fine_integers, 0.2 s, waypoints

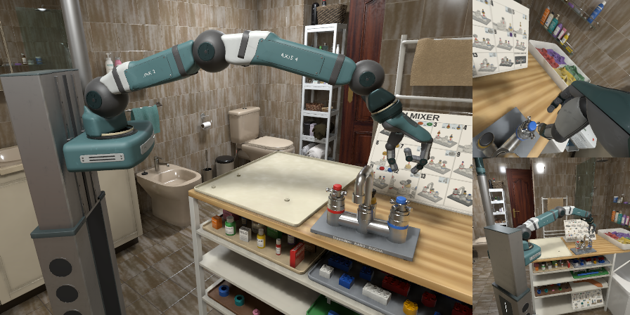R 799 -252 1087, 0 10 -100, 89 -46 -4, 15, tips 16 25 123, 16 66 124, 6 44 72. Base. Camera 358 -923 1359, 6 95 -31, 100 -8 -4
79921,-25242,108673,-26115,-15925,-756,1521,1569,2480,12331,1601,6640,12394,606,4361,7218,0,0,0

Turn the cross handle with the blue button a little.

80125,-25237,104304,-26144,-15931,-840,2239,1523,2097,12428,1462,7304,12548,602,4362,7469,0,0,-1
